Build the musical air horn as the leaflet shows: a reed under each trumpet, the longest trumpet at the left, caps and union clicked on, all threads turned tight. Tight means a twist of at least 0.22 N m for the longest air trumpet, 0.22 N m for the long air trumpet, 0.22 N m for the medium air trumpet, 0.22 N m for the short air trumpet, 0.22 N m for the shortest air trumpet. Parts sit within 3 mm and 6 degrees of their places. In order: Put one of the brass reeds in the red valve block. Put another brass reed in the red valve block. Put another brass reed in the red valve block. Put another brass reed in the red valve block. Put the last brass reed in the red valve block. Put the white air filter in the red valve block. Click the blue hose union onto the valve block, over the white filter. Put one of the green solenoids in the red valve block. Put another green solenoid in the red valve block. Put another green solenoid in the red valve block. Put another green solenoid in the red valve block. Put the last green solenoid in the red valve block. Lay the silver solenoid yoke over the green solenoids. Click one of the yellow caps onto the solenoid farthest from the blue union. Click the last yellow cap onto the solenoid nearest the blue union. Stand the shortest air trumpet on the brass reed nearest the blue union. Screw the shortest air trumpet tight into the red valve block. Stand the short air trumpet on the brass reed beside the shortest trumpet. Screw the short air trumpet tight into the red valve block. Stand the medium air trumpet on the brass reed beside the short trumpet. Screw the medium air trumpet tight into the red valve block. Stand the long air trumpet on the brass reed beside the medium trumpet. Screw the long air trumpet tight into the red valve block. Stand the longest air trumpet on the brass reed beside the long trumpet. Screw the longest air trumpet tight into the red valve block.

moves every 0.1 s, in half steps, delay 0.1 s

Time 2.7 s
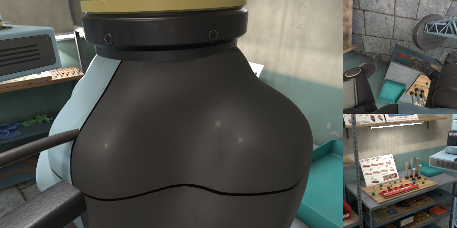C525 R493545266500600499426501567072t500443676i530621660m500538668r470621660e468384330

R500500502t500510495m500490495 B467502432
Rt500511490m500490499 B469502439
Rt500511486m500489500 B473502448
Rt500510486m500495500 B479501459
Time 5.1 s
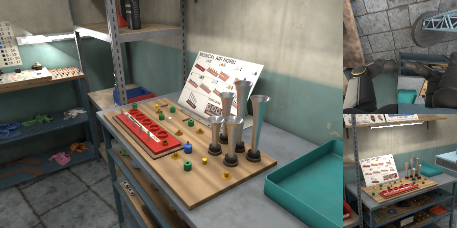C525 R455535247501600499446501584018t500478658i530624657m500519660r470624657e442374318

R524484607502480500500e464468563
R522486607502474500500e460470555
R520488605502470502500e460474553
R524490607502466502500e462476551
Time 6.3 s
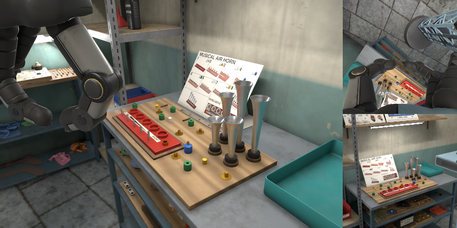C525 R470528318500600499403501524018t500478658i530624657m500519660r470624657e418360352

R523494595502454502500
R514496557502472500500
hold
hold
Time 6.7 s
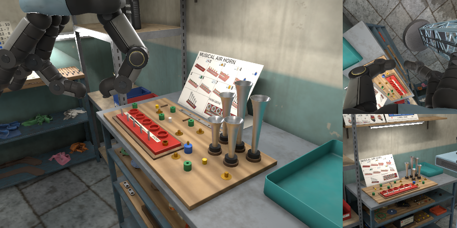C525 R473527335500600499400500497018t500478658i530624657m500519660r470624657e416359355

R500500498
hold
hold
R503482508500496500500
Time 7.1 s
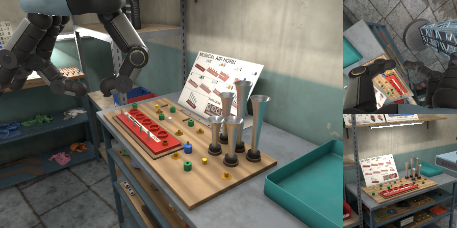C525 R473527335500600500400500497018t500478658i530624657m500519660r470624657e416359355

R506462522500490500500
R512456549500482500500
R515464575500476500500
R521474593500470502500
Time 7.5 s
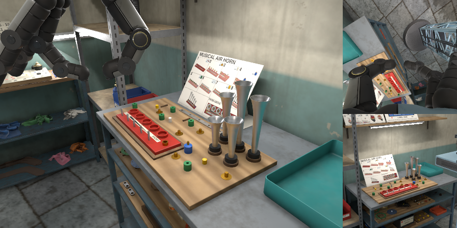C525 R474521340500600500400500490018t500478658i530624657m500519660r470624657e409358355

R523482601502466502500
R522488605502462500500
R520492607502458500500
R522496609502456500500
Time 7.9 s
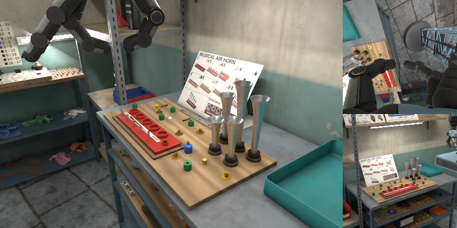C525 R480516363500600499407500463018t500478658i530624657m500519660r470624657e407358359

R524500609504454500500
R522502609504452500500
R520502607502450500500
R520504607502448500500
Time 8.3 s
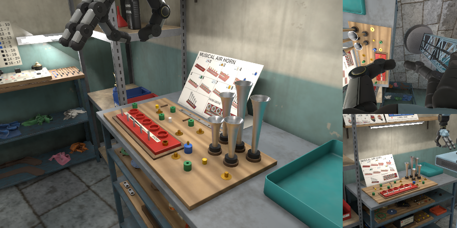C525 R484516386500600499426500433018t500478658i530624657m500519660r470624657e413359366

R520508609504448500500
R522510609504448500500
R520510607502446500500e549516535
R520512607502446500500
